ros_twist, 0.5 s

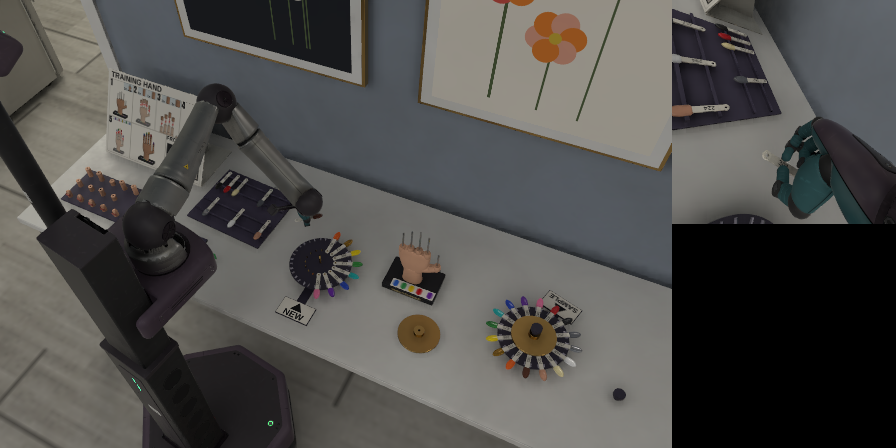R 503 -83 73, 3 -2 -100, 72 70 0, 1, tips 18 35 106, 19 57 108, 6 45 63, -10 42 56, -22 41 51. Base. Camera -384 -880 1501, 50 39 -78, 57 -82 -4

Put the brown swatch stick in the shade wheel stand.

twist: {linear: {x: -0.035, y: -0.097, z: -0.009}, angular: {x: 0.00, y: -0.02, z: 1.64}}
gripper: {position: 0.001}
thumb: {thumb_x: 0.000, thumb_y: 0.000, thumb_z: 0.000}
index: {index_x: 0.000, index_y: 0.000, index_z: 0.000}
middle: {middle_x: 0.000, middle_y: 0.000, middle_z: 0.000}
ring: {ring_x: 0.000, ring_y: 0.000, ring_z: 0.000}
little: {little_x: 0.000, little_y: 0.000, little_z: 0.000}
cmd_vel: {linear: {x: 0.000, y: 0.000}, angular: {z: 0.000}}
